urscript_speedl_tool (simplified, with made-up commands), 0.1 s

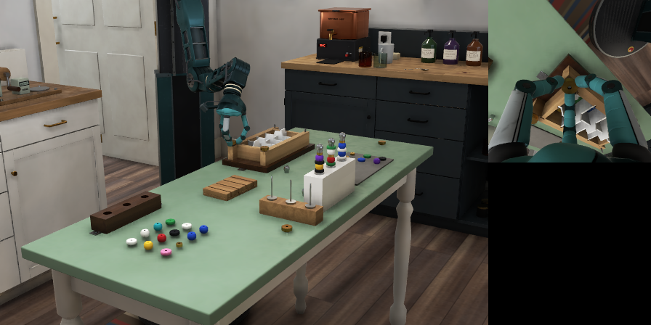R -51 562 2022, 0 100 0, 36 0 93, 21, tips 0 -19 151, 16 9 151, -16 9 151. Base. Camera 644, -1 30 95, 100 2 0

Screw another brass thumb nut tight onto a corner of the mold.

speedl(in_tool([0.001, 0.000, -0.004, 0.02, -0.01, 1.73]), a=5)
rq_move(245)
set_thumb([0.000, -0.020, 0.006])
set_index([0.033, 0.021, 0.017])
set_middle([-0.032, 0.018, 0.015])
set_base([0.000, 0.000, 0.00])
